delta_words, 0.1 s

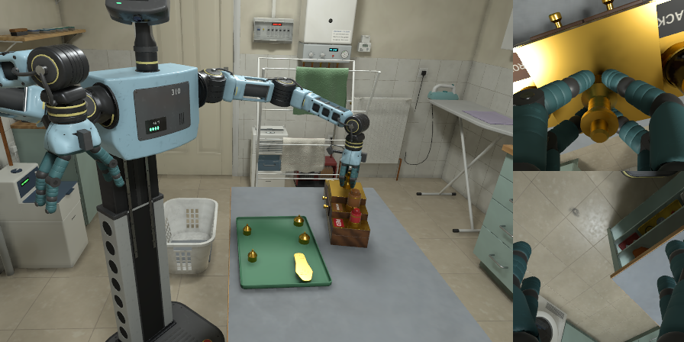R -313 314 594, 0 100 0, 61 0 80, 112, tips 19 -66 131, 19 66 131, -19 66 131, -19 -66 131. L 351 560 1171, 0 100 0, 40 0 92, 5, tips 20 10 130, 19 -11 130, -19 -8 130, -19 9 130. Base. Camera 707, 1 41 91, 100 -4 0

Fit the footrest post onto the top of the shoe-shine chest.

R right 0 tipaway 0 L left 1 down 5 cw 12 close 5t499493497i500512495m500511495r500489495 B500500500
